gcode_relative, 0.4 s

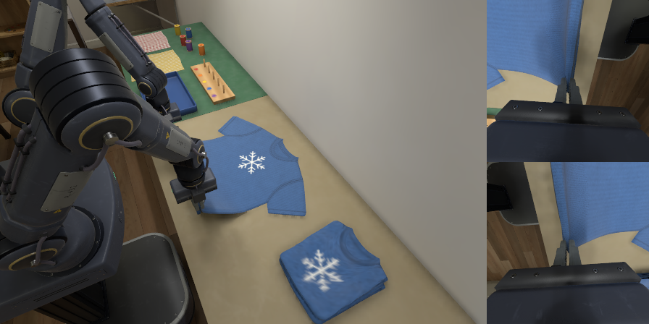R 380 -138 888, -1 0 -100, 100 1 -1, 5. L 377 180 889, 0 0 -100, -100 -1 0, 5. Base. Camera 327 -580 1559, 27 60 -75, 91 -42 -2

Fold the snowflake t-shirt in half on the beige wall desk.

T1 G91 G1 X6.4 Y0.5 Z52.8 A0.0 B0.0 C0.0 S6.5
T2 G91 G1 X6.1 Y-0.1 Z52.9 A0.0 B0.0 C0.0 S6.6
